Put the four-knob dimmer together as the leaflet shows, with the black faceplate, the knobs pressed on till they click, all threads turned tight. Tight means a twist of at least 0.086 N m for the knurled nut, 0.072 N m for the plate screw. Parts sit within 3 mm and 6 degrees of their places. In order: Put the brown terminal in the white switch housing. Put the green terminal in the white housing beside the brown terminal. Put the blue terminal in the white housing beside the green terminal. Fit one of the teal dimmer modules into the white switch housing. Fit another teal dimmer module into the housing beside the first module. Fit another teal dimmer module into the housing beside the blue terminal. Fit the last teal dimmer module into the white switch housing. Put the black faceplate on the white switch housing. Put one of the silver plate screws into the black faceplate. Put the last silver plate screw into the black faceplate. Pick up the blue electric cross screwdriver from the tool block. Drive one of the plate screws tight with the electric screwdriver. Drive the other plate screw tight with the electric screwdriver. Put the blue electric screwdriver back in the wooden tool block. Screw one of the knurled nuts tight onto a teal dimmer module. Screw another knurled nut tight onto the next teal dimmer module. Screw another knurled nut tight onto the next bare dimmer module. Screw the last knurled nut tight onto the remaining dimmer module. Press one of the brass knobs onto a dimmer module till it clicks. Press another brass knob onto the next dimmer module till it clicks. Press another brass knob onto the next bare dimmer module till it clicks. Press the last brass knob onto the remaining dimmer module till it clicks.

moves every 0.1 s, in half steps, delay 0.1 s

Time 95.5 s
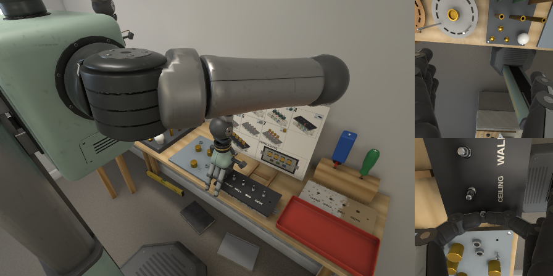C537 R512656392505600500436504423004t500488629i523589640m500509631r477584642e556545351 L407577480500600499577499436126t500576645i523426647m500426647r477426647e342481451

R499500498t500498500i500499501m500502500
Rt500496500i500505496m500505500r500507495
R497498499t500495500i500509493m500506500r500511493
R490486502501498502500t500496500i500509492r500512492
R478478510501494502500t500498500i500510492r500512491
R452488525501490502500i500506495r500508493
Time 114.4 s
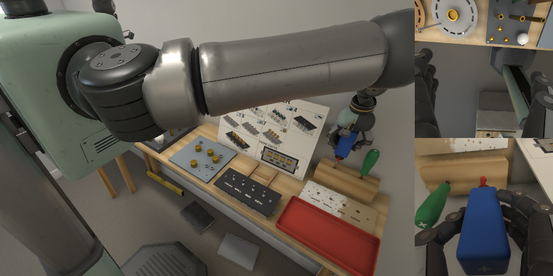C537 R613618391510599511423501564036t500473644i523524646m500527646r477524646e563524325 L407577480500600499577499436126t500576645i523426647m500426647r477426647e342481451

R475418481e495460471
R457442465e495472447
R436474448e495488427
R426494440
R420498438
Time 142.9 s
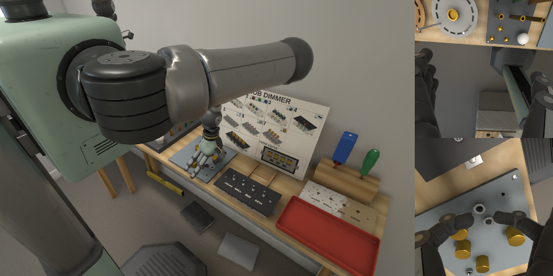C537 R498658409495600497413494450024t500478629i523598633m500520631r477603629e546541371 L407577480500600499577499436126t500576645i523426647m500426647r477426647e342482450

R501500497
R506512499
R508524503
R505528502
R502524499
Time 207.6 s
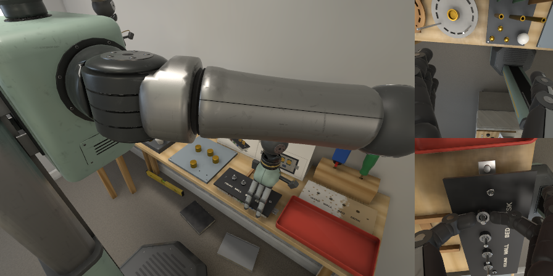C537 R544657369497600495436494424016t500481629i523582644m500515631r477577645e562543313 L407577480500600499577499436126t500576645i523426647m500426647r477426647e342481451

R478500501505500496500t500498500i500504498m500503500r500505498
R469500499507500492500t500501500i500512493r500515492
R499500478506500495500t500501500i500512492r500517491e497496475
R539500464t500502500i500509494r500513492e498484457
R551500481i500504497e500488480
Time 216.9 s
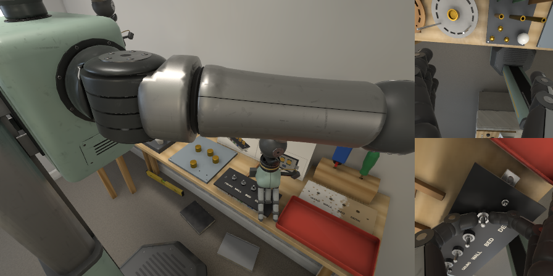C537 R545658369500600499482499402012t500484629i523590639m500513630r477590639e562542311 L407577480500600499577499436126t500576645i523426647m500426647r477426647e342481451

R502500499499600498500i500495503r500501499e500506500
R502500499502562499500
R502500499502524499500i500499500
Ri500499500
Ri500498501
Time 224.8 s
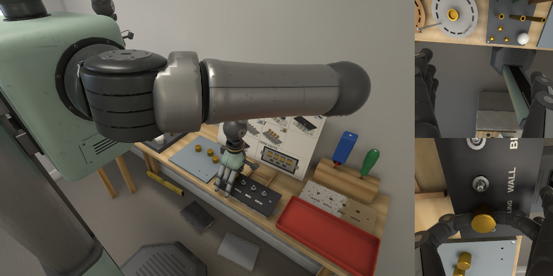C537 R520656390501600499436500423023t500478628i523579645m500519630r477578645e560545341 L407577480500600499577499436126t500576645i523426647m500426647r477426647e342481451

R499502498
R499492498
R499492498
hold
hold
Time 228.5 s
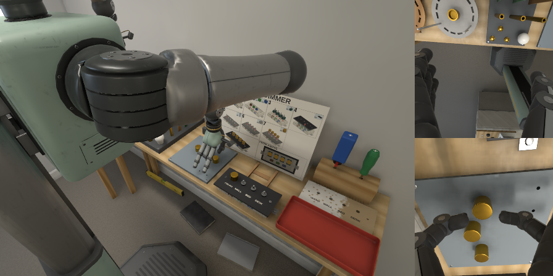C537 R502656420499600500436499423037t500472628i523600632m500527631r477602629e545548371 L407577480500600499577499436126t500576645i523426647m500426647r477426647e342481450

R501518497501500497500
hold
hold
R500500496
hold
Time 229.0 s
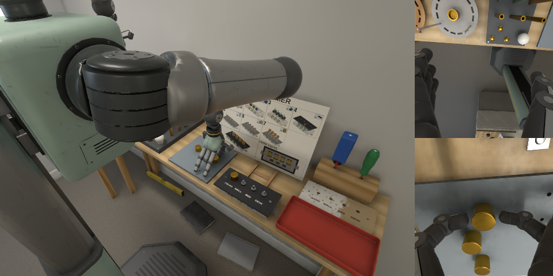C537 R502662421501600500436500423037t500472628i523600632m500527631r477602629e543551372 L407577480500600499577499436126t500576645i523426647m500426647r477426647e342481450

hold
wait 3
Rt500503500i500503498m500497500
R501498497t500505500m500495500
Rm500495500
Rm500495500
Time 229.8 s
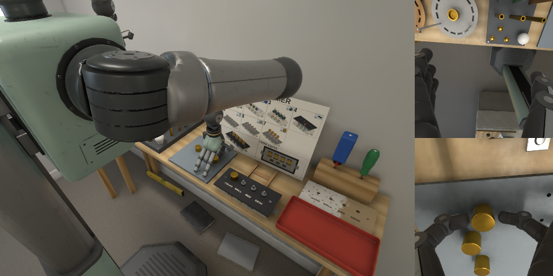C537 R502662420501600500436500423033t500474628i523601630m500524630r477602629e543551372 L407577480500600499577499436126t500576645i523426647m500426647r477426647e342481451

Rt500503500m500495500
Rm500495500
Rt500499500m500498499
Rt500501498i500497503m500495497r500496503
Rt500504497i500494505m500491495r500494505
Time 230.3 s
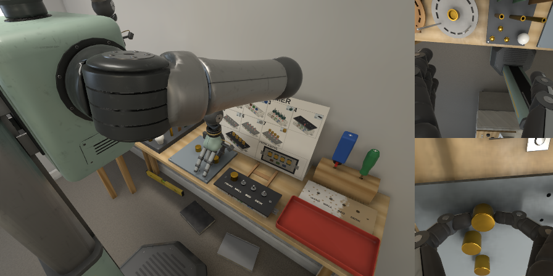C537 R502662420501600500436500423026t500476629i523602629m500520631r477602629e543551372 L407577480500600499577499436126t500576645i523426647m500426647r477426647e342481451

Rr500494505
R501488497t500507498i500494505m500491497r500494505
R500466496i500494505m500491497r500494505
R505444487i500493505r500493505
R515430471i500493505m500490496r500493504
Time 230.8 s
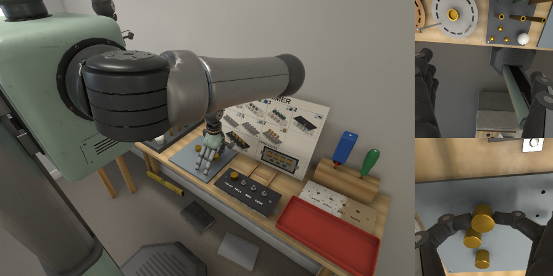C537 R503659420501600500436500423024t500477628i523596635m500518630r477595636e544549371 L407577480500600499577499436126t500576645i523426647m500426647r477426647e342481451

R532436450r500493504
R548462427i500495503r500493504e547468430
R557484414i500497502r500493504e545478417
R559496408r500493504e543484407
R559500408i500498501r500494503
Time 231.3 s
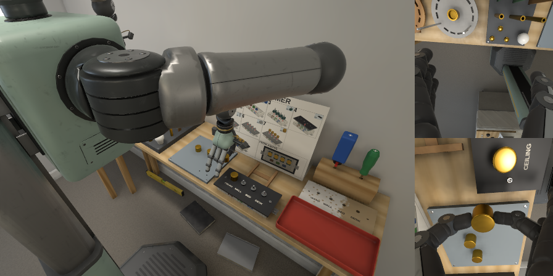C537 R513646405501600500436501423023t500477628i523587641m500518630r477584642e555540355 L407577480500600499577499436126t500576645i523426647m500426647r477426647e342481450

R556502412498500501500
R549506424
R533514443i500498501r500498501
R519514465
R507508486
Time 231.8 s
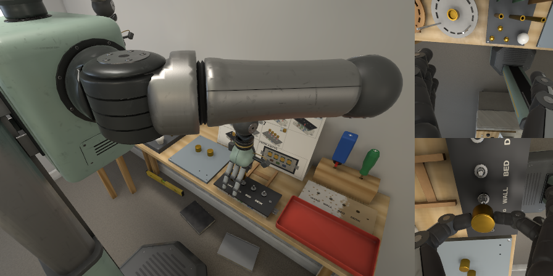C537 R527648383500600499436500423023t500477628i523584642m500518630r477578645e562539331 L407577479500600499577499436126t500576645i523426647m500426647r477426647e342482451

R501502497i500498501
hold
hold
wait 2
R497498499
hold
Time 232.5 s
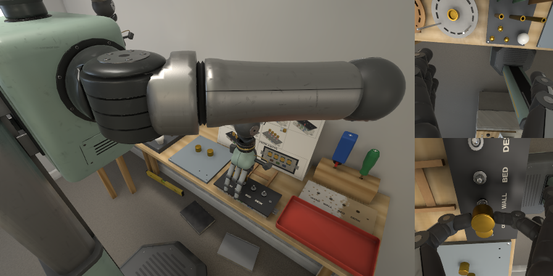C537 R528649383501600499436500423023t500477628i523582643m500518630r477577645e562540329 L407577480500600499577499436126t500576645i523426647m500426647r477426647e342481451

Ri500498501
hold
hold
R501506497t500510496i500500499m500484492r500502499
R503514496t500514493m500478487
R503520496i500499500r500501499
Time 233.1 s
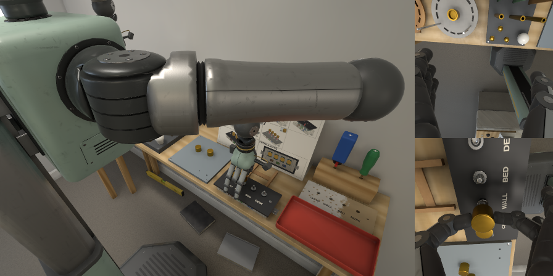C537 R528650383501600499436500423023t500478628i523580644m500518630r477578645e562540329 L407577480500600499577499436126t500576645i523426647m500426647r477426647e342481451

R501520497t500515493i500498501m500477487
R499518498r500499500
R499520498i500498501m500477486
R499520498
R499518498
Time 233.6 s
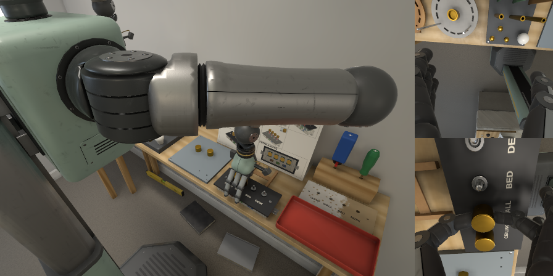C537 R528656382501600499436500423023t500478628i523579645m500519630r477578645e562543330 L407577480500600499577499436126t500576645i523426647m500426647r477426647e342481451

R499516498
R499512498
R499502498
R499494498
R499492498
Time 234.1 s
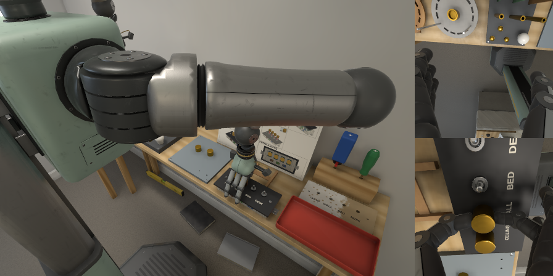C537 R528656383500600499436500423023t500478628i523578645m500519630r477578645e562544330 L407577480500600499577499436126t500576645i523426647m500426647r477426647e342481451

Re501494502
hold
hold
R499494498t500511495m500481490
Rt500504498m500493497
Rt500499500m500501500
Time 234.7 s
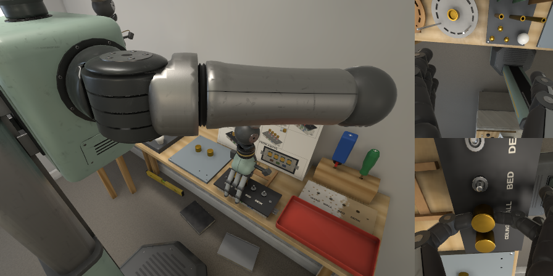C537 R528656383500600499436500423023t500478629i523578645m500519631r477578645e562543330 L407577480500600499577499436126t500576645i523426647m500426647r477426647e342481450

R499494498
hold
Rt500499499m500500499
Rt500497499i500502499m500503499r500502499
Rt500494500i500509495m500507499r500509495
Rt500494499i500516491r500514493
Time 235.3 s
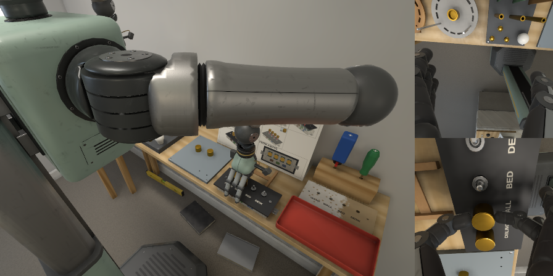C537 R528655383501600499436500423028t500476629i523578645m500521631r477578645e562543330 L407577480500600499577499436126t500576645i523426647m500426647r477426647e342481451

R499496498t500497500i500516490m500504500r500518489
R499478498t500499500i500515490m500501500r500514491
R495460503t500501500i500510493r500511492
R480462527i500507495r500507495
R464478555r500504497e490492569
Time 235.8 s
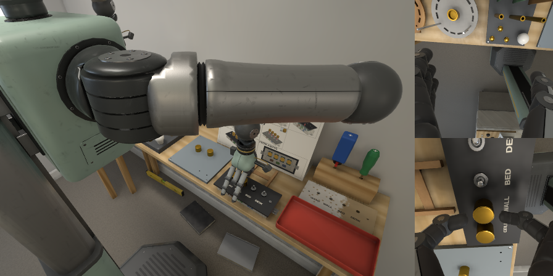C537 R528650383501600500436500423038t500471629i523600632m500527631r477598633e562541329 L407577480500600499577499436126t500576645i523426647m500426647r477426647e342481451

R456494576e481498593
R450506583i500501499
R444510584
R443510582r500501499
R443510582
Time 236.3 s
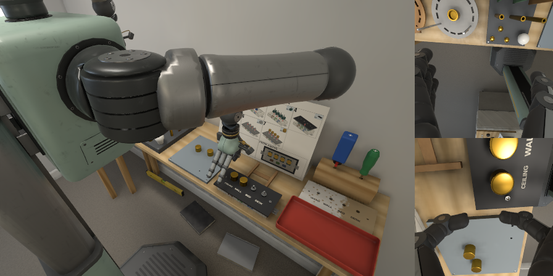C537 R517649401500600499436500423037t500472628i523602630m500527631r477602630e556542353 L407577480500600499577499436126t500576645i523426647m500426647r477426647e342481451

R445510581
R448510582
R451510578e444510570
R461508563e454506552
R474504543e466502536
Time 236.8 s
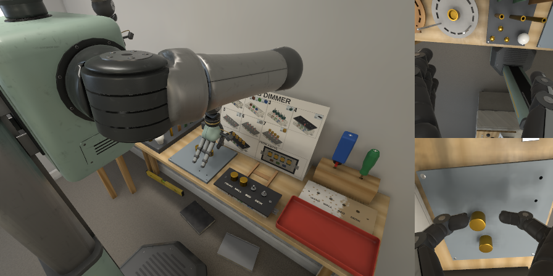C537 R500653426500600499436499424037t500472628i523602629m500527631r477602630e542546375 L407577480500600499577499436126t500576645i523426647m500426647r477426647e342481450

R487502519
R497498504
hold
hold
hold
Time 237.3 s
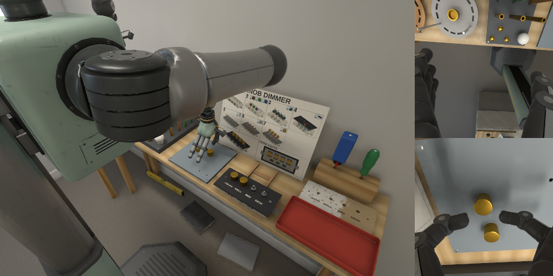C537 R496653432500600499436499424037t500472628i523602629m500527631r477602630e537547380 L407577480500600499577499436126t500576645i523426647m500426647r477426647e342481451

hold
R501516497
R501534497
R500540496
R501534497503500501500
